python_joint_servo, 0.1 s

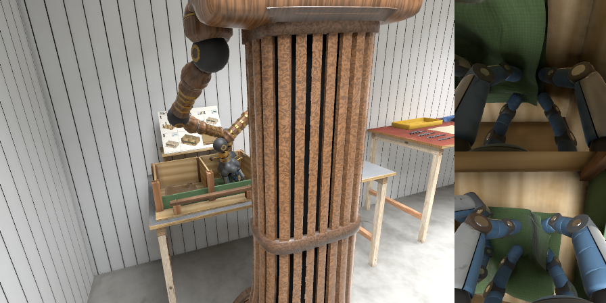R joints 0 69 -126 83 60 -73 -34, 554 32 49, 20 -31 -93, -68 64 -36, 44, tips 0 -32 179, 32 0 179, 0 32 178, -32 0 179. L joints 20 57 -105 69 62 -67 -76, 668 26 39, 0 0 -100, 72 69 0, 44, tips 0 31 179, 32 0 179, 0 -32 179, -31 0 179. Torso joints 535. Base. Camera -782 474 683, 91 -28 -30, -31 -95 -7
right.servo_j([-0.001, 1.210, -2.207, 1.442, 1.040, -1.274, -0.601])
right.gripper.move(0.044)
right.move_thumb(0.000, -0.032, 0.179)
right.move_index(0.032, 0.000, 0.179)
right.move_middle(0.000, 0.032, 0.178)
right.move_ring(-0.032, 0.000, 0.179)
left.servo_j([0.345, 1.003, -1.829, 1.212, 1.083, -1.166, -1.335])
left.gripper.move(0.044)
left.move_thumb(0.000, 0.031, 0.179)
left.move_index(0.032, 0.000, 0.179)
left.move_middle(0.000, -0.032, 0.179)
left.move_ring(-0.031, 0.000, 0.179)
torso.move(0.535)
base.move(0.000, 0.000, 0.000)

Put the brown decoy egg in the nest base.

right.servo_j([0.000, 1.212, -2.207, 1.445, 1.040, -1.276, -0.601])
left.servo_j([0.349, 1.005, -1.829, 1.219, 1.082, -1.169, -1.332])
left.gripper.move(0.043)
left.move_thumb(0.000, 0.031, 0.178)
